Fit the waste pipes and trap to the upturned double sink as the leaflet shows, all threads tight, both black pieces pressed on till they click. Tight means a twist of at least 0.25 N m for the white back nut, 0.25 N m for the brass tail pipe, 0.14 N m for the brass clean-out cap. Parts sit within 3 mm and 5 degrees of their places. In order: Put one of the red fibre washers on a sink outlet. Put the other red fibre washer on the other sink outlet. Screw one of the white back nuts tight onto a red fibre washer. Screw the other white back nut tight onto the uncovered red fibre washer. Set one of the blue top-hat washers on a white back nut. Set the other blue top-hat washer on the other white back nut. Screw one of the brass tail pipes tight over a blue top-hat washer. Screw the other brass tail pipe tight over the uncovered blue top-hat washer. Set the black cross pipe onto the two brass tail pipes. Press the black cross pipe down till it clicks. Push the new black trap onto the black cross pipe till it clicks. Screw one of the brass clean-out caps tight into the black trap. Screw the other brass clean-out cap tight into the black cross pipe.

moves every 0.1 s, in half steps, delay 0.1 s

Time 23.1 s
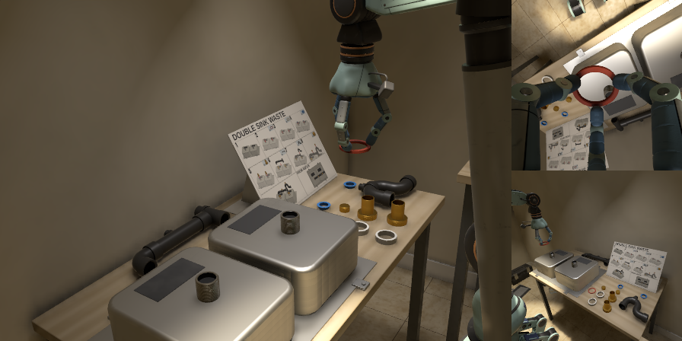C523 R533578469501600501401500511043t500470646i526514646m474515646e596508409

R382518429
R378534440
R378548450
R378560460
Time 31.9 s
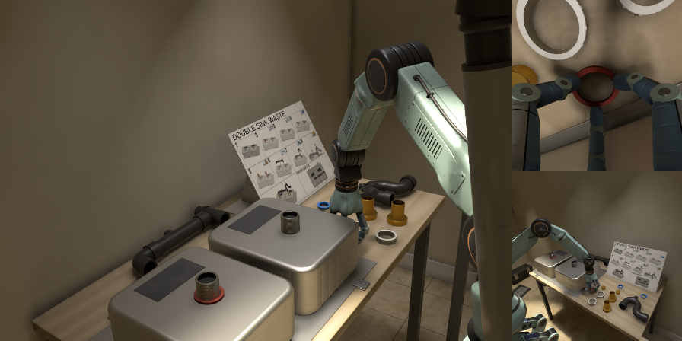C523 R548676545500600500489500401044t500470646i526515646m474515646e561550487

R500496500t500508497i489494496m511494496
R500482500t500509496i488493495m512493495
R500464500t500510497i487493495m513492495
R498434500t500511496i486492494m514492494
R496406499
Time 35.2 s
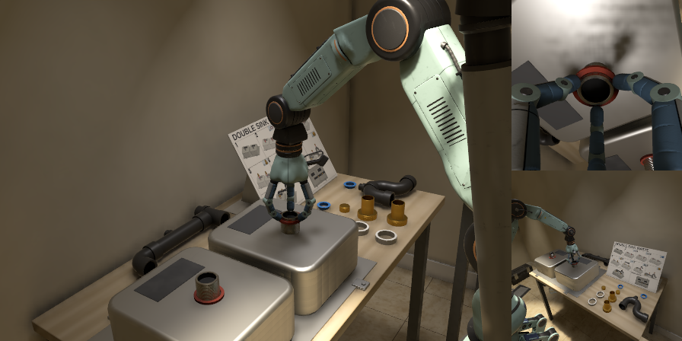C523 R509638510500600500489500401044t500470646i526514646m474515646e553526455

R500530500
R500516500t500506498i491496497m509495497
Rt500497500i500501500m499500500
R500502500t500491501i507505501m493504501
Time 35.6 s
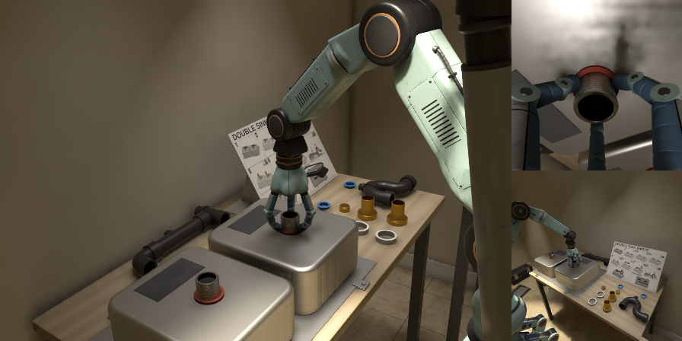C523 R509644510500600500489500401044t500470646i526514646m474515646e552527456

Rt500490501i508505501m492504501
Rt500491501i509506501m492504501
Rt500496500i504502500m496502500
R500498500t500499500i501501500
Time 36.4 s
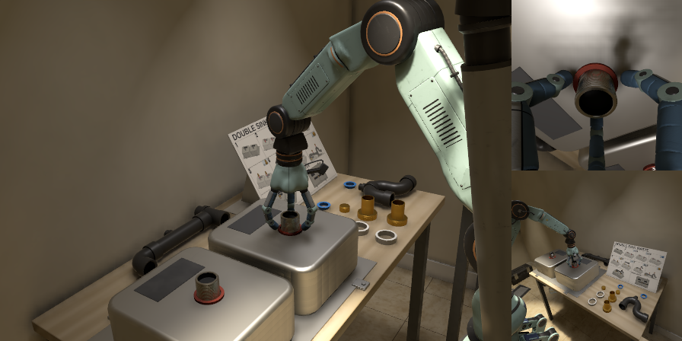C523 R509639510500600500489500401063t500461647i534520647m466520646e554525454

R528440514t500494500
R552458527500504500500
R580478545500508500500
R605498556498510498500
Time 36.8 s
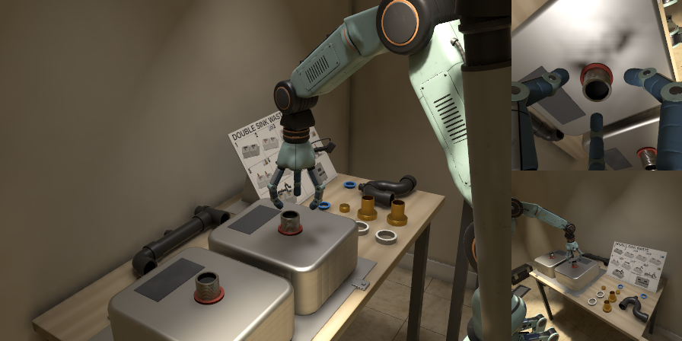C523 R517627515499600500487500401073t500455647i539522647m461522646e561521452

R614516560498510498500
R616530563500512498500
R610540560502514498500
R610548560502514498500
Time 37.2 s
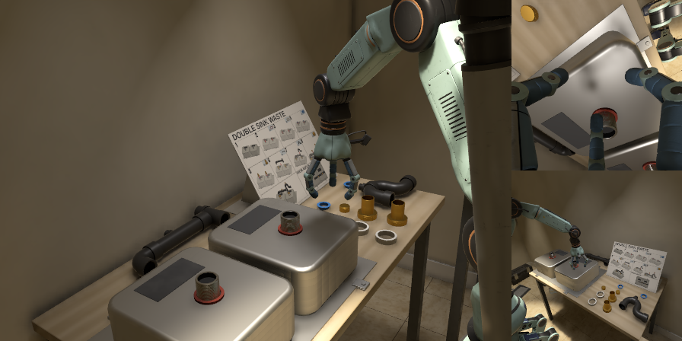C523 R542631528500600500479499402074t500455647i539523647m461522646e566523459

R608558559500512500500
R603568556500512500500
R593580552500512498500
R581588543502512498500
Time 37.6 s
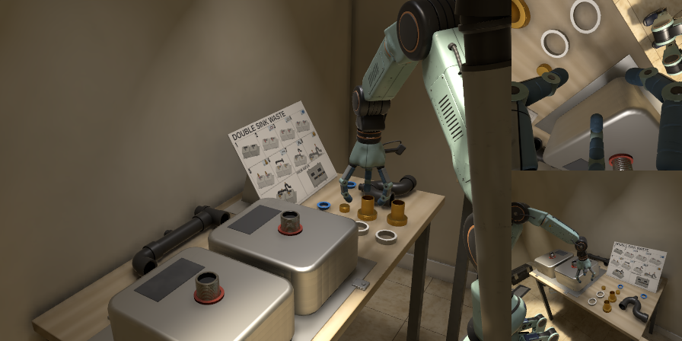C523 R565645541499600499469499405074t500455647i539523647m461522646e572531474

R563600533502510498500
R542600523
R520578512
R505550505
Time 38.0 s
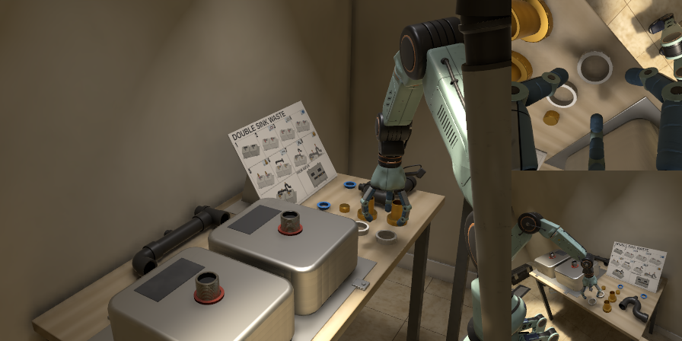C523 R577665547499600499464499407074t500455647i539523647m461522646e576543486

R500524500
hold
hold
R496516497500502500500t500504500i497498500m503498500
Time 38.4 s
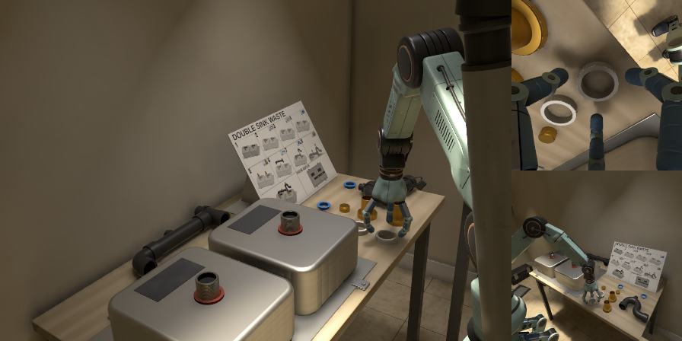C523 R578670548500600500464500407074t500455647i539523647m461522646e575545487

R496530497t500508498i490494498m510494498
R496534497t500504500i497498500m503498500
R498528500t500510498i487493497m512493497
R500516500t500498501i503501501m497502501
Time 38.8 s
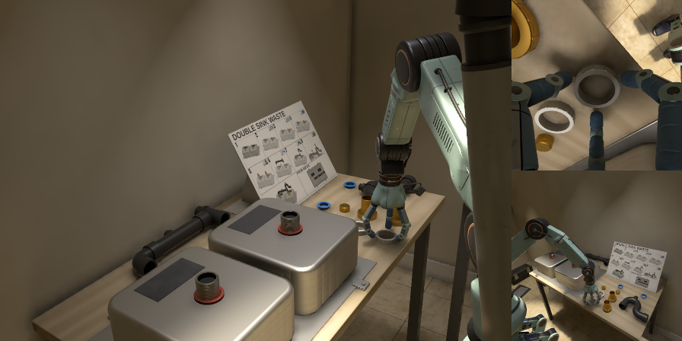C523 R577676547500600500463500407061t500461646i533519646m467519646e575548490

R500506500i503502501m497502501
Ri506504501
Rt500512497i486492496m515492496
Rt500526492i470483487m531482487
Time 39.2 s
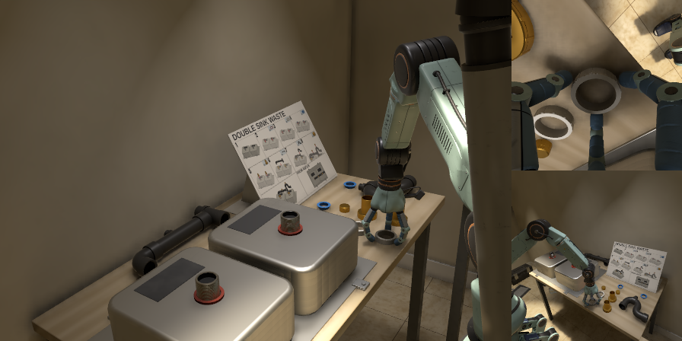C523 R577677547500600500463500407063t500459647i533519646m466520646e575549490

Rt500534486i460477477m540477477
Ri464480479m535480479
Ri465480479
hold
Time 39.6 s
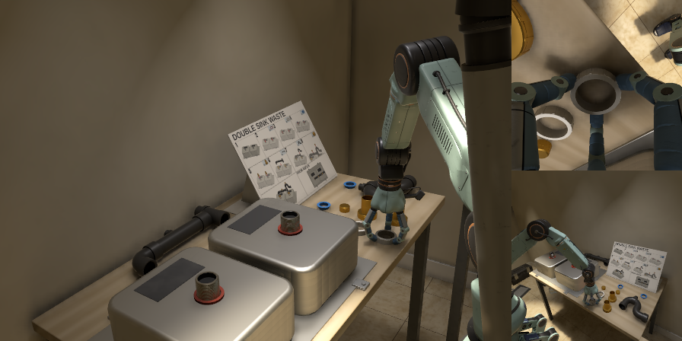C523 R577677547500600500463500407049t500466645i528516645m472516645e575549490

hold
R500482500
R498458500
R489426496500496498500
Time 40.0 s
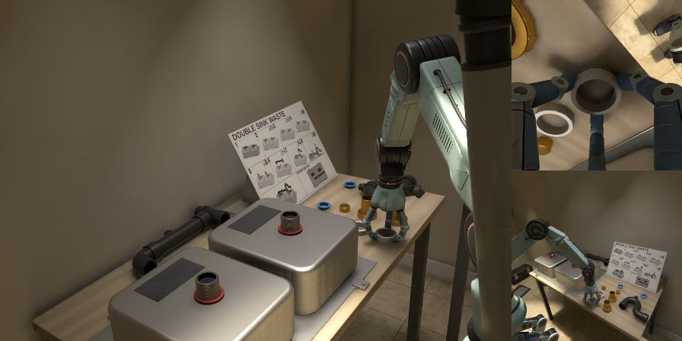C523 R577673547500600500463500407049t500466645i528516645m472516645e575546488

R476402489500492500500
R455390478500486500500
R437390469500480500500
R420398461500472500500
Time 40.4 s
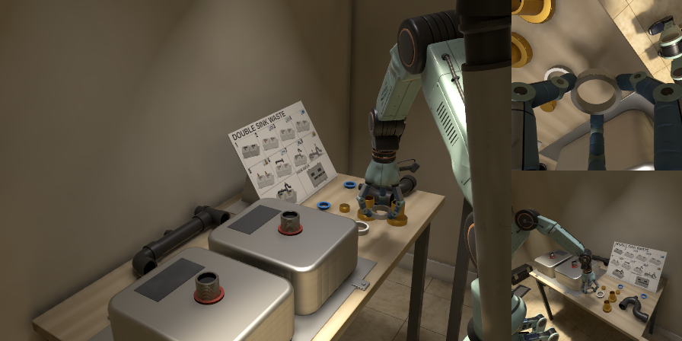C523 R568650543500600501473501404049t500466645i528516645m472516645e572532475

R413406455498466500500
R408414450498462500500
R405424446498462500500
R400428440498462502500
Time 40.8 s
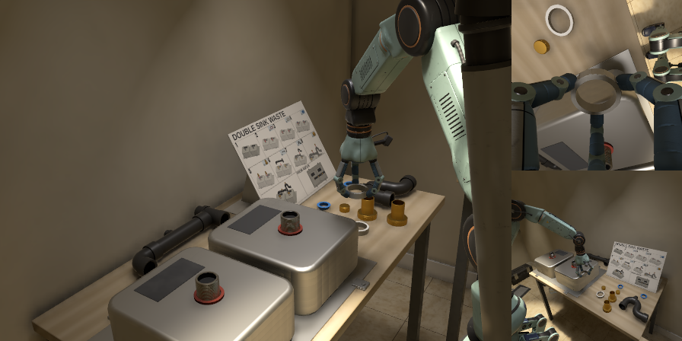C523 R551633533501600501497501400049t500466645i528516645m472516645e568525463

R401434437498462502500
R398438432500460502500
R397444427500462502500
R399452424498462500500
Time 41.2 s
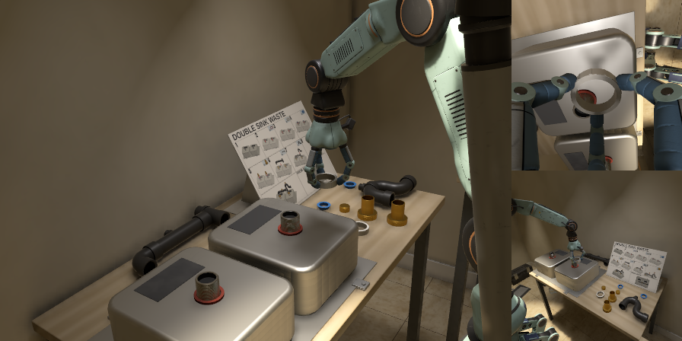C523 R526617517500600501529501404049t500466645i528516645m472516645e565518447

R400454422498462500500
R403462418498462502500
R402466412498462502500
R404474411500462502500
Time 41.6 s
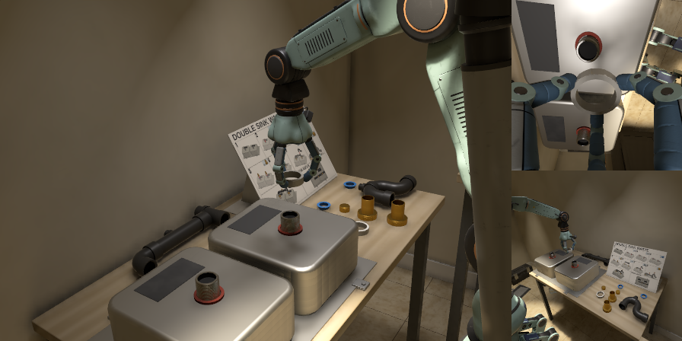C523 R505608498501600501555500417049t500466645i528516645m472516645e562516440

R407480407500462502500
R408488401498462502500
R411496400498464502500
R415510399498466502500
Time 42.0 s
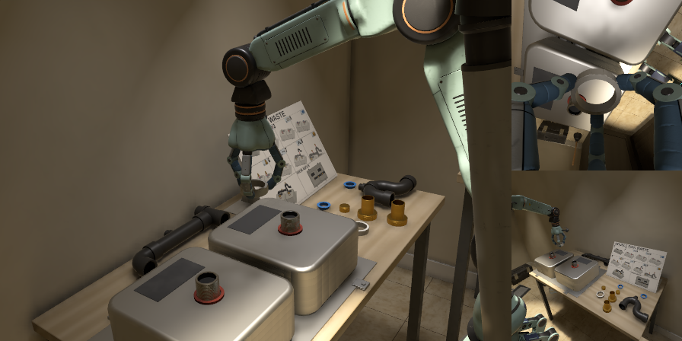C523 R484605477500600501577501436049t500466645i528516645m472516645e558516436

R419524397498468502500
R425544401498472502500
R435564411498480500500
R452584435498488500500
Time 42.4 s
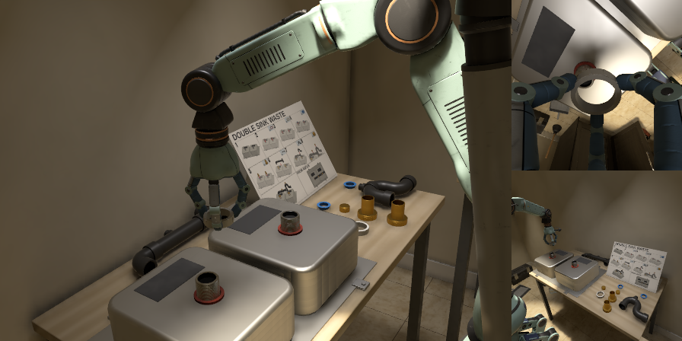C523 R469614455501600501588500453049t500466645i528516645m472516645e547521434

R471592461500494502500
R486578481
R495550493
R500526500
